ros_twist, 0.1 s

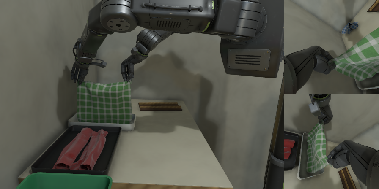R 506 116 223, 5 -1 -100, 99 -13 5, 0, tips 14 37 103, 17 48 106, 3 44 104, -11 41 103, -23 42 92. L 690 221 201, 31 9 -95, -71 68 -17, 0, tips 14 -38 102, 18 -49 105, 4 -47 104, -11 -45 102, -23 -47 92. Base. Camera -30 826 373, 53 -82 -24, -84 -55 2

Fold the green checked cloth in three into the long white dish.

right_twist: {linear: {x: 0.023, y: -0.036, z: -0.042}, angular: {x: 0.00, y: 0.00, z: 0.00}}
right_gripper: {position: 0.000}
right_thumb: {thumb_x: 0.000, thumb_y: 0.000, thumb_z: 0.000}
right_index: {index_x: 0.000, index_y: 0.000, index_z: 0.000}
right_middle: {middle_x: 0.000, middle_y: 0.000, middle_z: 0.000}
right_ring: {ring_x: 0.000, ring_y: 0.000, ring_z: 0.000}
right_little: {little_x: 0.000, little_y: 0.000, little_z: 0.000}
left_twist: {linear: {x: 0.021, y: -0.032, z: -0.040}, angular: {x: 0.00, y: 0.00, z: 0.00}}
left_gripper: {position: 0.000}
left_thumb: {thumb_x: 0.000, thumb_y: 0.000, thumb_z: 0.000}
left_index: {index_x: 0.000, index_y: 0.000, index_z: 0.000}
left_middle: {middle_x: 0.000, middle_y: 0.000, middle_z: 0.000}
left_ring: {ring_x: 0.000, ring_y: 0.000, ring_z: 0.000}
left_little: {little_x: 0.000, little_y: 0.000, little_z: 0.000}
cmd_vel: {linear: {x: 0.000, y: 0.000}, angular: {z: 0.00}}
